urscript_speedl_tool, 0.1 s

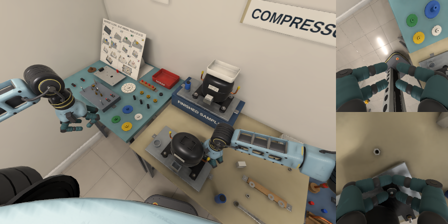R 196 660 222, 0 100 0, 43 0 -90, 0, tips 19 -7 108, 19 7 108, -19 14 109, -19 -15 109. L -317 455 271, 0 100 0, 90 0 44, 14, tips 19 15 109, 19 -15 109, -19 -15 109, -19 15 109. Base. Camera 1492, 0 80 59, 100 0 0

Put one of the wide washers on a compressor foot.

speedl(in_tool([-0.008, -0.005, 0.006, 0.00, 0.00, 0.00]), a=5) # right
rq_move(255) # right
set_thumb([0.000, 0.000, 0.000]) # right
set_index([0.000, 0.000, 0.000]) # right
set_middle([0.000, 0.000, 0.000]) # right
set_ring([0.000, 0.000, 0.000]) # right
speedl(in_tool([0.000, 0.000, 0.000, 0.00, 0.00, 0.00]), a=5) # left
rq_move(223) # left
set_thumb([0.000, 0.000, 0.000]) # left
set_index([0.000, 0.000, 0.000]) # left
set_middle([0.000, 0.000, 0.000]) # left
set_ring([0.000, 0.000, 0.000]) # left
set_base([0.000, 0.000, 0.00])
